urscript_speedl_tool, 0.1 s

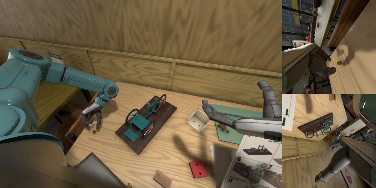R 233 213 208, -1 3 100, -81 59 -3, 96, tips 15 -16 121, 21 110 122, 4 110 123. L -244 535 303, 3 82 -58, 100 0 4, 15, tips 15 -25 124, 15 -68 125, 6 -43 75. Base. Head 36 45. Camera 583, 0 70 71, 100 0 0

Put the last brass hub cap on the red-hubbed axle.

speedl(in_tool([0.000, 0.000, 0.000, 0.00, 0.00, 0.00]), a=5) # right
rq_move(2) # right
set_thumb([0.000, 0.000, 0.000]) # right
set_index([0.000, 0.000, 0.000]) # right
set_middle([0.000, 0.000, 0.000]) # right
speedl(in_tool([0.000, 0.000, 0.000, 0.00, 0.00, 0.00]), a=5) # left
rq_move(212) # left
set_thumb([0.000, 0.000, 0.000]) # left
set_index([0.000, 0.000, 0.000]) # left
set_middle([0.000, 0.000, 0.000]) # left
set_base([0.000, 0.000, 0.00])
set_head([0.00, 0.00])
